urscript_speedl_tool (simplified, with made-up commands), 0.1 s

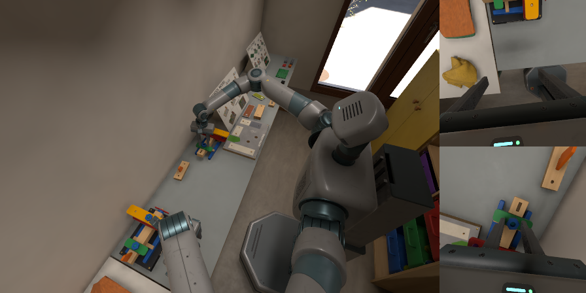R -100 957 839, 0 100 0, -98 0 21, 41. L -104 755 166, 0 100 0, 36 0 93, 128. Base. Camera 1052, 0 76 65, 100 0 0

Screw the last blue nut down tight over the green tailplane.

right: speedl(in_tool([-0.001, -0.005, 0.000, 0.00, -0.01, -2.11]), a=5)
right: rq_move(174)
left: speedl(in_tool([0.000, 0.000, 0.000, 0.00, 0.00, 0.00]), a=5)
left: rq_move(0)
set_base([0.000, 0.000, 0.00])
